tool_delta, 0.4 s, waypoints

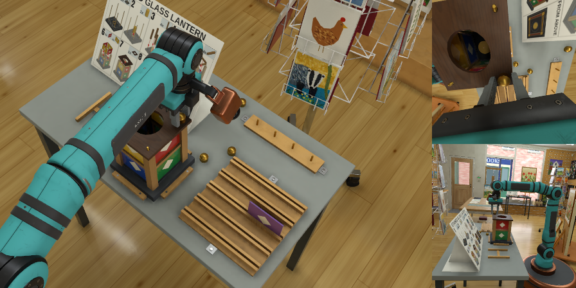R -48 959 732, 0 100 0, 55 1 84, 33. Camera 1172, 3 83 56, 100 -4 0

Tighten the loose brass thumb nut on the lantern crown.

R500499500499500389500
